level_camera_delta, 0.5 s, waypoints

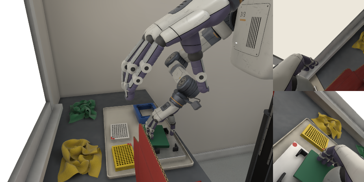R 98 468 658, -1 100 3, -98 0 -21, 72, tips 15 4 125, 21 91 126, 4 91 125, -12 92 122, -27 93 108. L 48 114 288, 0 100 0, 100 0 2, 96, tips 15 12 123, 21 -106 124, 4 -106 125, -12 -107 122, -28 -104 102. Base. Camera 535, -1 39 92, 100 1 0

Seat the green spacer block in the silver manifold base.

R492490504504504502524t500487499i500511500m500516499r500512500l499509495 L500500500 B500500500
